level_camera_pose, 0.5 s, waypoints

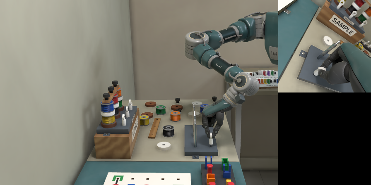R 233 551 1208, -8 100 -2, -97 -7 25, 0, tips 15 40 125, 17 54 126, 6 44 66, -10 42 59, -21 41 53. Base. Camera 620, -2 30 95, 100 6 0
R558638552492600498403493525000t500500500i500500500m500500500r500500500l500500500 B500500500

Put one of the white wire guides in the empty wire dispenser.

R558639552493600498403493525000t502507498i501494498l500500501
